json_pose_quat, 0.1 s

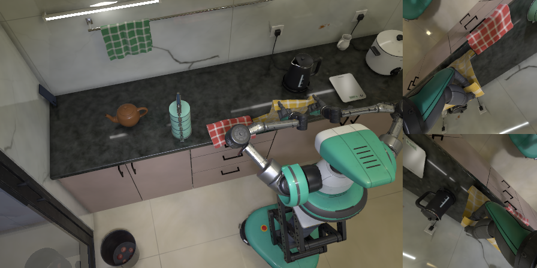R 470 -134 1164, 100 0 -3, -3 0 -100, 0, tips 15 42 125, 21 52 126, 5 50 125, -10 43 56, -22 42 51. L 472 63 1167, 100 0 -3, 3 0 100, 0, tips 14 -40 125, 21 -50 125, 6 -47 126, -10 -43 56, -22 -42 51. Base. Camera -394 699 2518, 50 -13 -85, -25 -97 -1
{"right": {"position": [0.470, -0.134, 1.164], "rotation": [0.489, -0.508, 0.509, -0.493], "gripper": 0.000, "thumb": [0.015, 0.042, 0.125], "index": [0.021, 0.052, 0.126], "middle": [0.005, 0.050, 0.125], "ring": [-0.010, 0.043, 0.056], "little": [-0.022, 0.042, 0.051]}, "left": {"position": [0.472, 0.063, 1.167], "rotation": [0.492, 0.510, 0.506, 0.492], "gripper": 0.000, "thumb": [0.014, -0.040, 0.125], "index": [0.021, -0.050, 0.125], "middle": [0.006, -0.047, 0.126], "ring": [-0.010, -0.043, 0.056], "little": [-0.022, -0.042, 0.051]}, "base": [0.000, 0.000, 0.000]}

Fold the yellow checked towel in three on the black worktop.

{"right": {"thumb": [0.018, 0.072, 0.110], "index": [0.019, 0.036, 0.119], "middle": [0.005, 0.037, 0.117]}, "left": {"thumb": [0.018, -0.071, 0.110], "index": [0.019, -0.034, 0.119], "middle": [0.005, -0.034, 0.117], "little": [-0.021, -0.042, 0.051]}}
